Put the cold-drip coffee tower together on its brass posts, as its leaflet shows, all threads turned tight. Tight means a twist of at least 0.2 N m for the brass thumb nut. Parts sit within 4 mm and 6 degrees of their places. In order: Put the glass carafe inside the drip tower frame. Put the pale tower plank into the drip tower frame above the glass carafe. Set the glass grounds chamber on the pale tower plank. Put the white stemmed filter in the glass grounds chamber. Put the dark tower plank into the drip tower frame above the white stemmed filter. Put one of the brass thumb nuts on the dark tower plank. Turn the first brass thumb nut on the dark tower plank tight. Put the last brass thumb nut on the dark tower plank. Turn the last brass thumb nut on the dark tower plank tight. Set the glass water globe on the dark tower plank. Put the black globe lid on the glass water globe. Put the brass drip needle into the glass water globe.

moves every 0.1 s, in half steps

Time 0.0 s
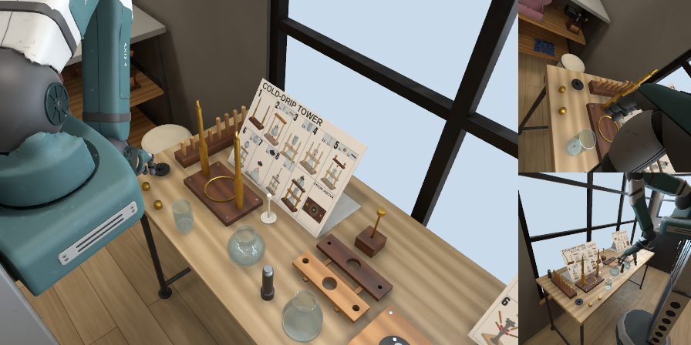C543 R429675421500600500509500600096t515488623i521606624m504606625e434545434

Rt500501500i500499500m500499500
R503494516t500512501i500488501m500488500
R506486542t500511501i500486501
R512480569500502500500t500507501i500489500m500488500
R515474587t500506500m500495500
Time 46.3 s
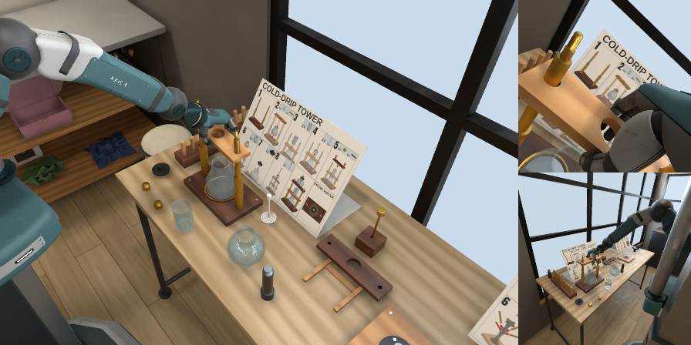C543 R468692482504599510580491559032t519523624i521572625m504568626e394585414

R500548498
R500546498
R500544498
R500540498
R500534500
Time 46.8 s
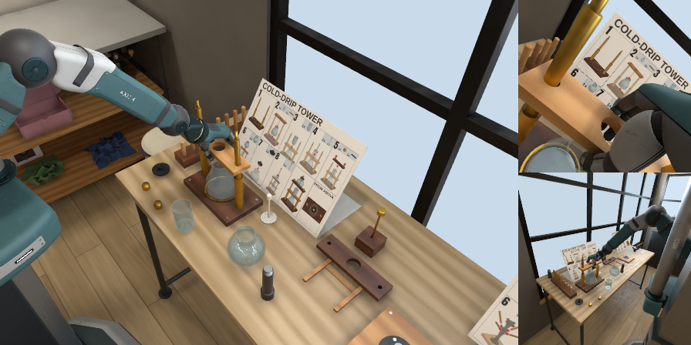C543 R468704482504599510580491559032t519523624i521572625m504568626e398591417

R500526500
R500520498
R500512498500500500500m500495498
hold
hold
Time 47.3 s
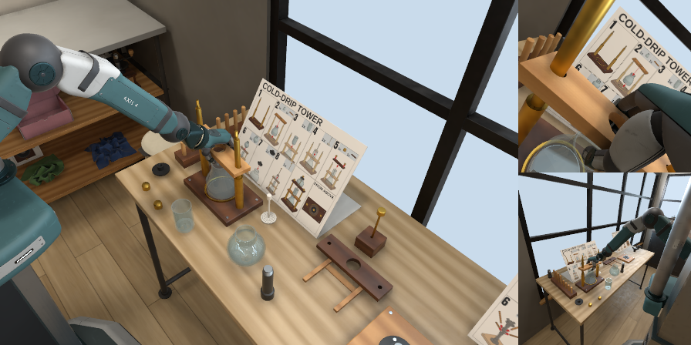C543 R468707482505599510580490559022t520529622i521569624m504563624e399594418

R500500500t500506499i500493499m500501500
R500496500t500499500i500499500m500502501
Rt500498500i500502500m500504501
Rt500497500i500504500m500506501
R498496500t499490501i500511501m500516501
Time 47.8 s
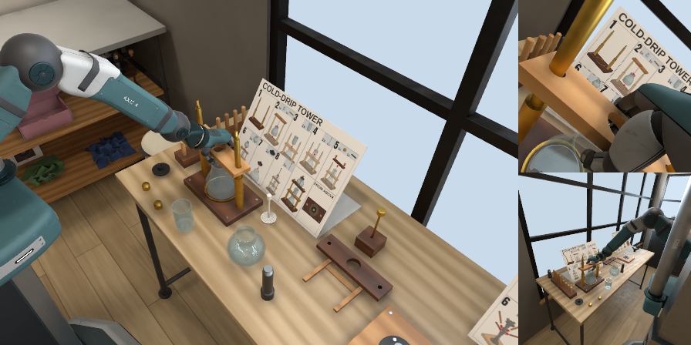C543 R468707482505599510580490559031t520525623i521573624m504568625e399594418

Rt497475501i500523500m500523500
Rt496474500i500518500m500519500
Rt497486500i500508500m500511500
Rt498497500
R496496503
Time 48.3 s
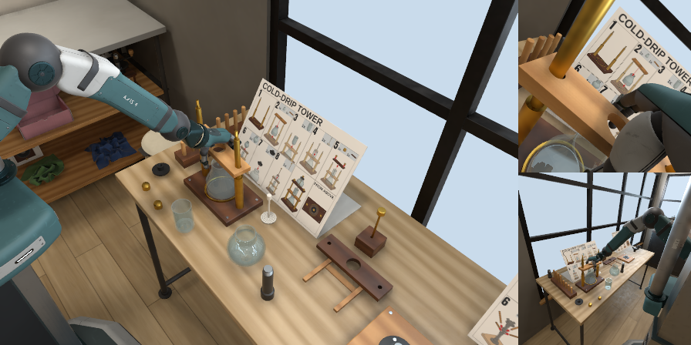C543 R468707482505599510580490559074t516502624i521591625m504590625e399593418

R495490505499500504500m500501500
R492480510495500507500
R491474514494500509500
R489472516494500511500
R489470516492500512500
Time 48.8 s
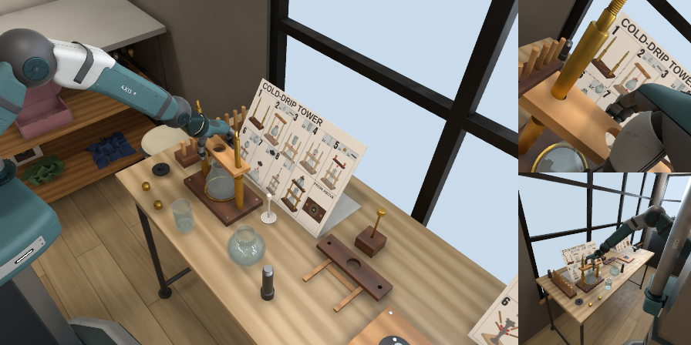C543 R466701485497600506580499559074t515502624i521591625m504591625e397591418

R491472516494500511500
R492476512496502509500
R495484507497502507500
hold
hold
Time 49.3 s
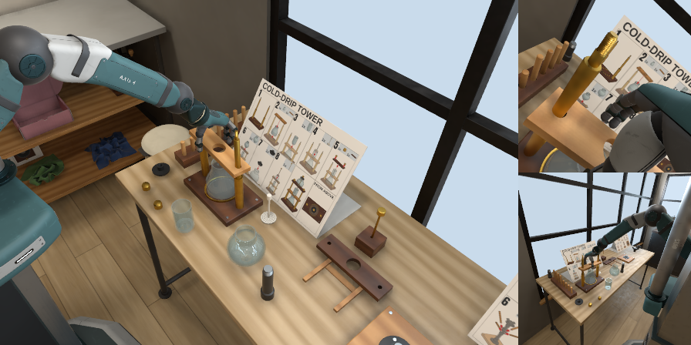C543 R464697487491600503581505559074t515502624i521591625m504591625e395590418

hold
R500502500t500506500i500495500m500495500
R500504500
Rt500506500i500495500m500495500
R498502500500498500500t500505500i500495500m500495500
R498500500499496496500t500505500i500495500m500495500
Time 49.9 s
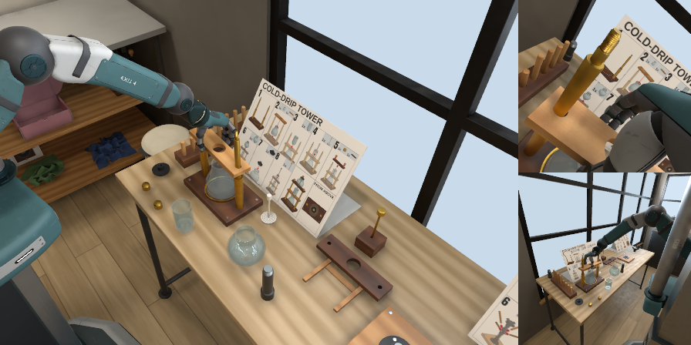C543 R464698487492600503580505559059t516510624i521584625m504584625e395591418

R498500498500492492500t500505500i500495500m500495500
R498500498502490489500t499500500i500495500m500495500
R498502498502490487500i500499500m500499500
R496502501502490487500t500512499i500493499m500496499
R496504499502490489500t502525496i500485498m500493498
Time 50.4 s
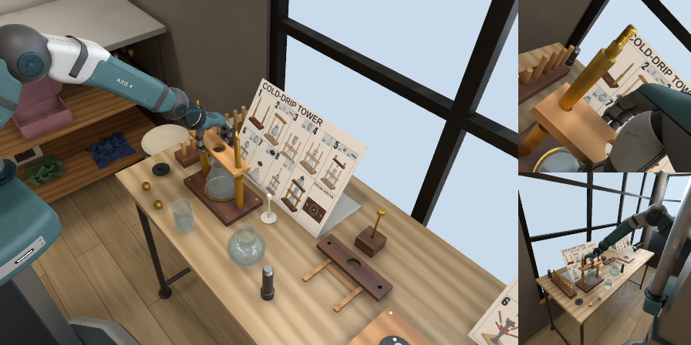C543 R464698487501600503575497566054t515512624i521581625m504581625e395590418

R496506501501494494500t503534492i499479496m500489497
R498512500t502533493i499479496
R498516502t502534492i500477495m501488497
R498518502m501488498
Ri500477496
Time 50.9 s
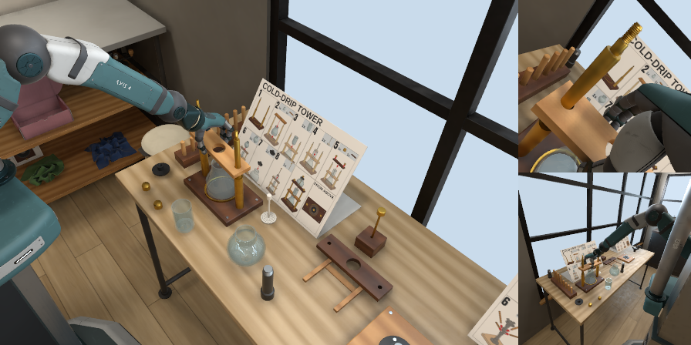C543 R464699487504600504574495567052t516513624i521579625m504579625e395590418

R496518501
hold
hold
R496516503t502538490i500475495m500487497
R495514505498498500500t502540488i500473494m500486497
R493514505t502541488
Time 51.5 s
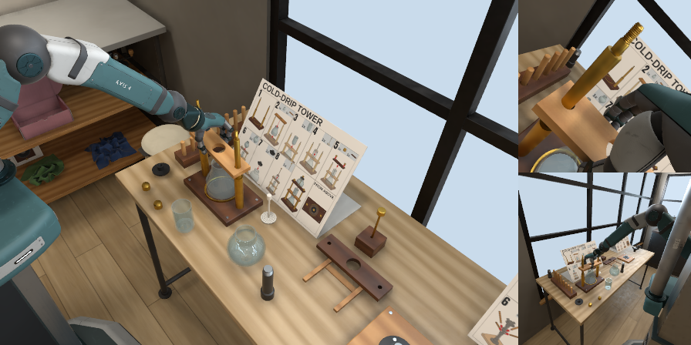C543 R464699487504600504574495567052t516513624i521580625m503579625e395590418

R491514508
Ri500472494m501486497
R492514510
R492514510498498500500
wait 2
R489512506
R487512505
R485512505
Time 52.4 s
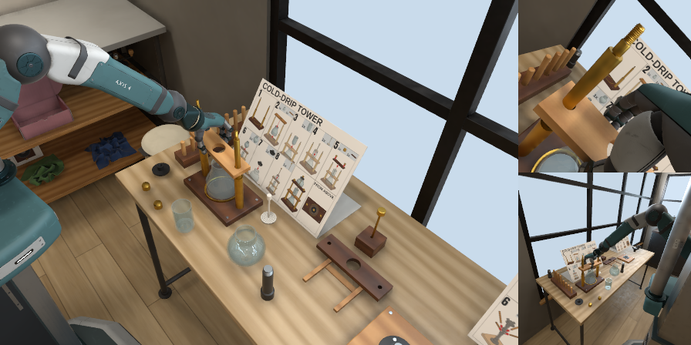C543 R464699487504600504574495567051t515514624i521580625m503580625e394590418

R482512504
R482512504
R482514504
hold
hold
R491506504
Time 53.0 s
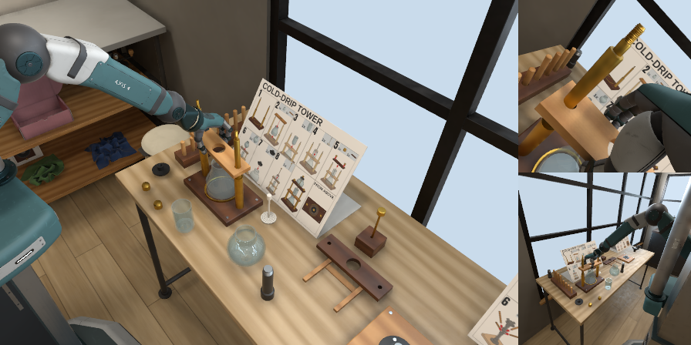C543 R463699487504600504574495567051t514515624i521582626m503581625e394589418

R496500503
R498500502
R498500500500500500500
hold
hold
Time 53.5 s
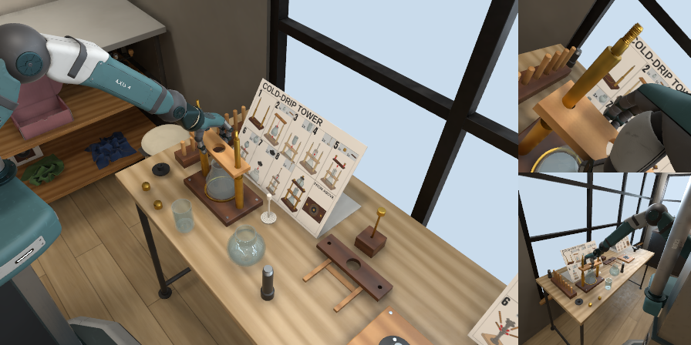C543 R464698487503600503574495567052t516515624i522581626m504581625e394589418

Rt502531493i499478496m500488498
Rt500511499i500492500m500496500
Rt500499500i500501500m500501500
Rt500497500i500503500m500503500
Rt500495500i500505500m500505500
Rt500487499i500511499m500511499
Rt500490500m500508500
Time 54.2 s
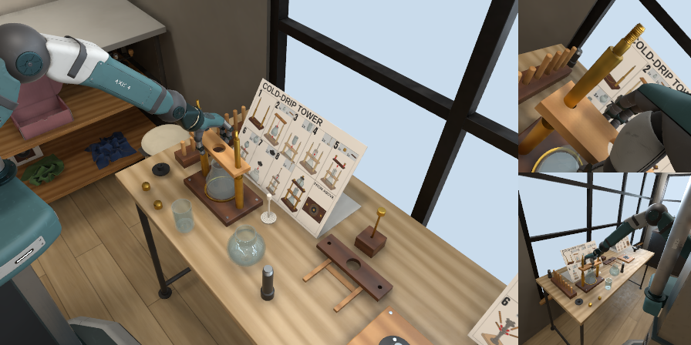C543 R463699487503600503574496567065t515508624i521588626m504588626e394589418

Rt500495500i500502500m500503500
hold
R507500493500502500500t500502500
R515500483500504502500m500499500
R522500475499508504500
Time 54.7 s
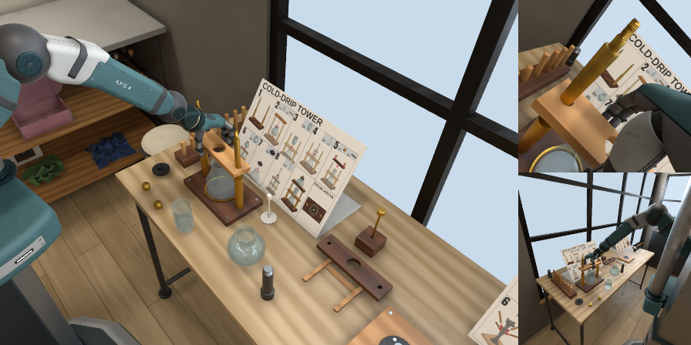C543 R465699485503600503575496566072t515503624i521590626m504591626e395589417

R527500470499508504500
R528500468499510504500
R528500468499510504500
R525500471499508504500
R520500478498506502500
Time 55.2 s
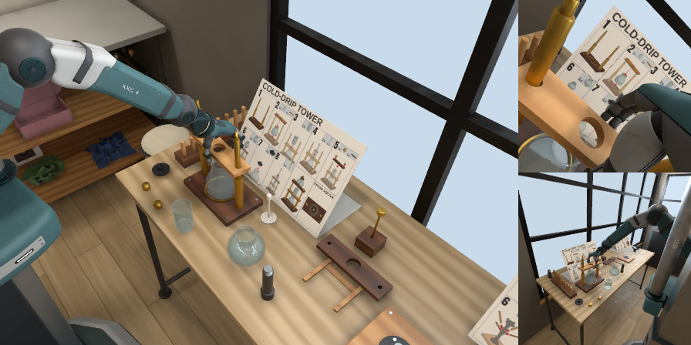C543 R471699479499600502580499560072t515504624i521590626m504590626e398590415

R511500485
hold
hold
hold
Rt500506501i500496500m500495500
hold
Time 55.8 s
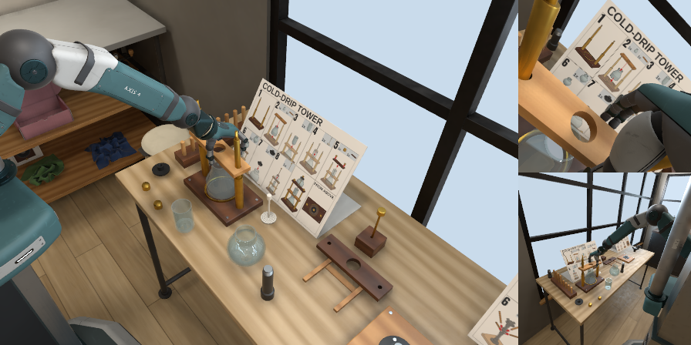C543 R473699476499600502581500559067t515506625i521588626m504588626e398590414

Rt500505500m500495499
Rt500503500i500496500m500495500
Rt500502500i500496500m500495500
Rt500503500i500496500m500495500
Rt500503500i500496500m501500500
Rt500499500i500495500m500501500
hold
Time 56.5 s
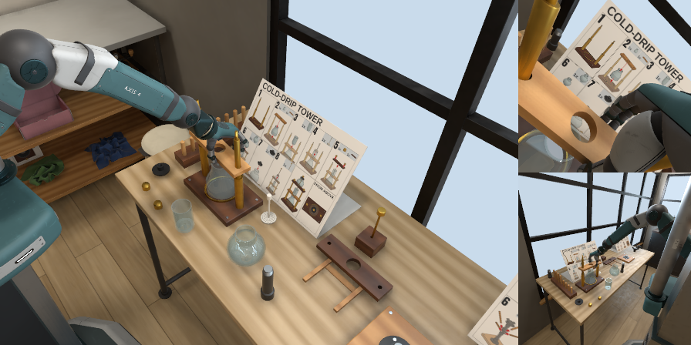C543 R473699476499600502581500559057t515510625i521581626m504584626e399590414

Rt500514499i500492499m500494499
Rt502530495i499482497m500489498
Rt503541488i499474494m500485496
R500498498500498498500t503539489
R500496498499496496500t503540488i499472493m501483496
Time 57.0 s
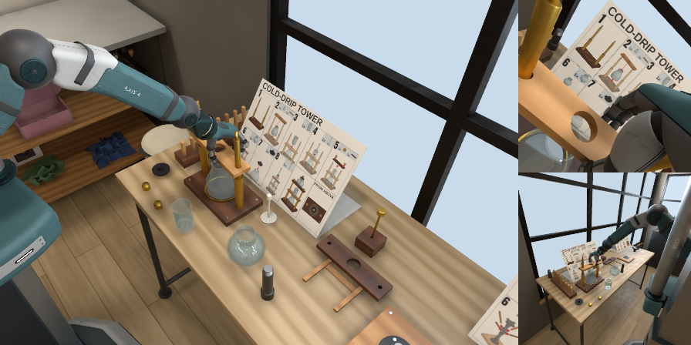C543 R473699476500600501580500560052t515514625i521580625m504582625e398590414

R502492498499494494500
R502488498498494492500
R502486498498494492500
R502484498499494494500
R499490496499494494500
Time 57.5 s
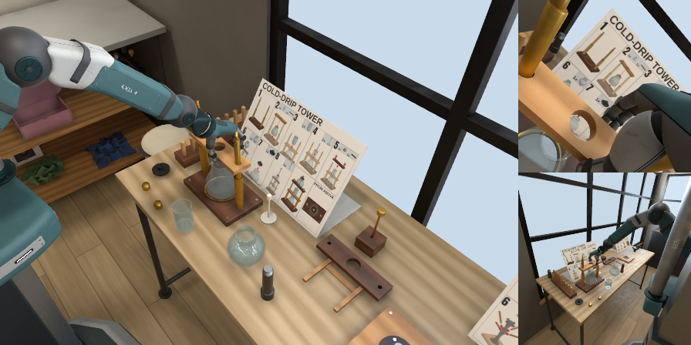C543 R473697476505600500577496564052t518514625i521580625m504580625e398588413

R500492498
R500492498499496496500
R500496498500498498500t499541487
hold
Rt497541487
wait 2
R500498500
R498500502
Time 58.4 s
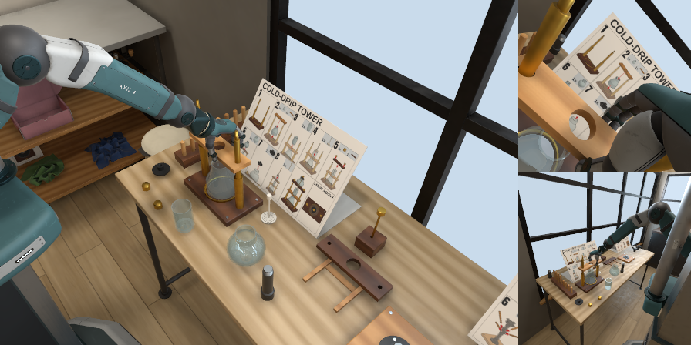C543 R473696476507600500576495565051t519514625i521580625m504580625e397587413

R498504502t496541488m500485497
R498508500
R498512500
R498512500
Rt496540487i500472493
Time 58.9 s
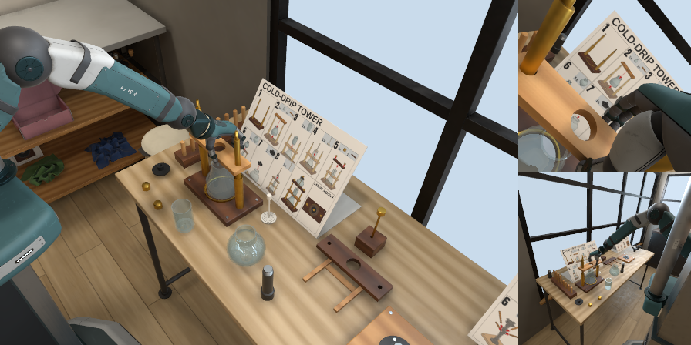C543 R473697476507600500576495565052t518514625i520580625m503580625e398588413

hold
hold
R498496500
R498490500
R498486500t495540487
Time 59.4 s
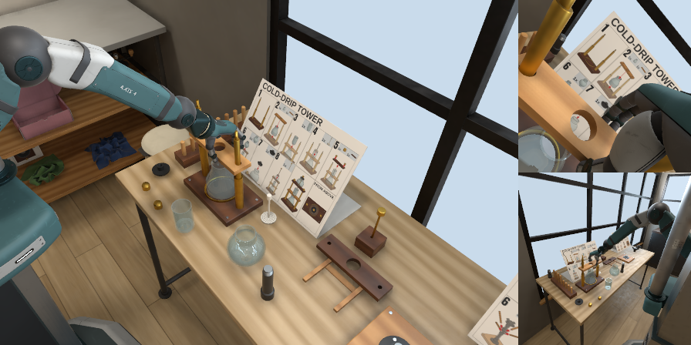C543 R473697476507600500576495565052t517514624i521580625m503580625e397588413

R498486500500500500500
R498492500502502502500
R500498500505506503500
R500504498505508505500
R500506498505508505500
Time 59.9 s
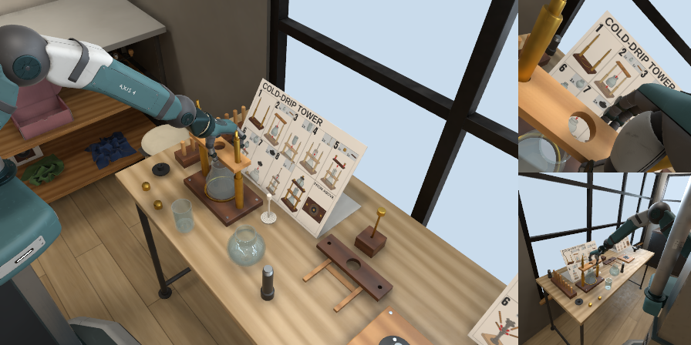C543 R473696476504600503579495561052t515513624i521579625m504580625e397587413

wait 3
R498500500
hold
R498504500
R498506500
R498510500
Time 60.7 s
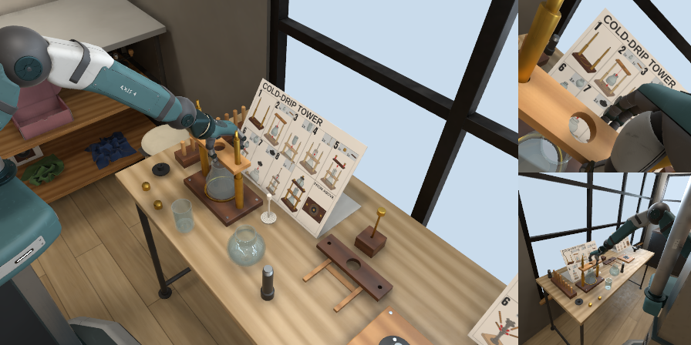C543 R473697476504600504580495560052t514513624i521579625m504580625e397588413

R498512500
R498510500
hold
R498502500
Rt500541488i500473494
R498500500
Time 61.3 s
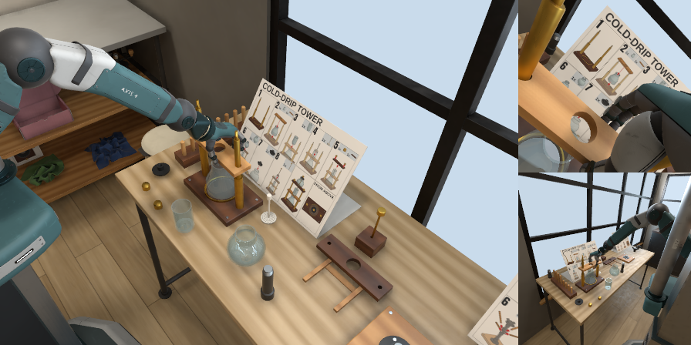C543 R473698476504600504580495560052t514513624i521579625m504581625e398589413

R498496500
R498492500
R498490500
R498490500
R498492500500500500500
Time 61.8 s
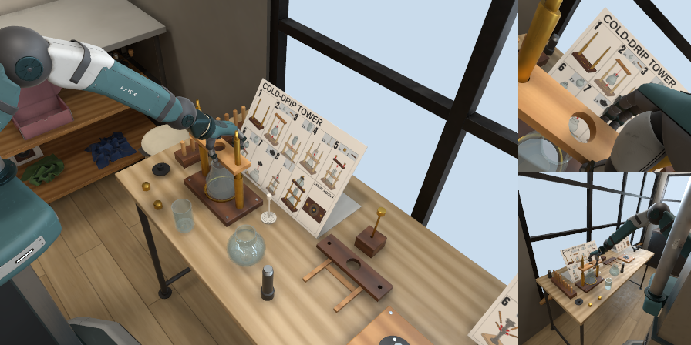C543 R473697476504600504580495560052t514513624i522579625m504581625e397588413

R496496501
Rt501541488
R496498501500500500500
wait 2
R495498503
R493498505
hold
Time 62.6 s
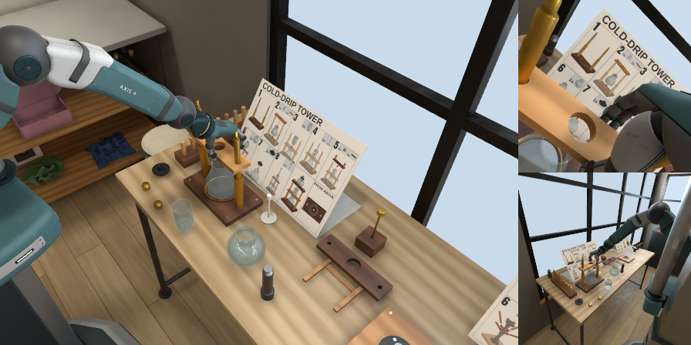C543 R473696476503600504580495559052t514513624i522579625m504581625e397588413

R495500505t502541488
R495504505500498500500
R495506505
R495508503
R495510503
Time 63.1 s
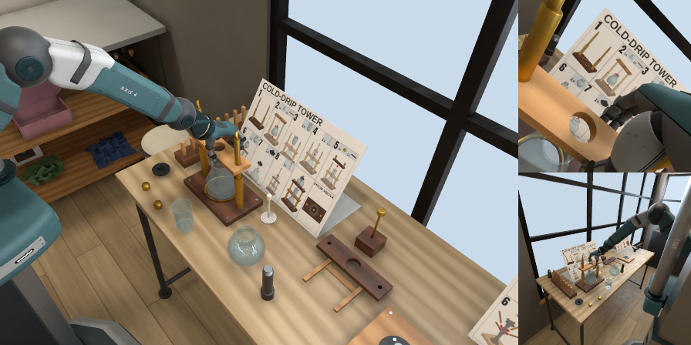C543 R473697476504600504580494560052t514513624i522579625m504581626e398588413

Rt503541488
R495504503
hold
hold
R496506503
R496512503
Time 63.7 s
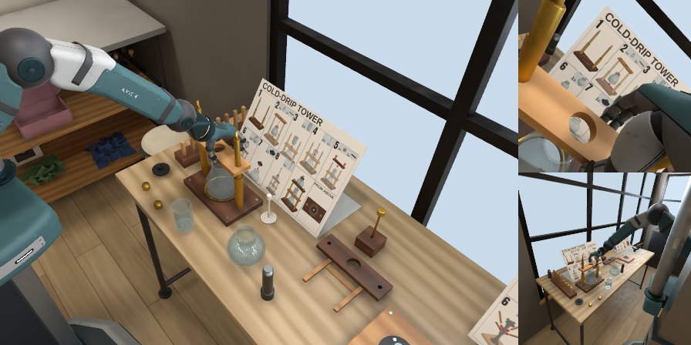C543 R473699476504600504580494560052t514513624i522579625m504581626e398589414

R496514503500500502500
R496514503t504541488i498473493m501484496
R495514503
R496512501500500500500
R496508501
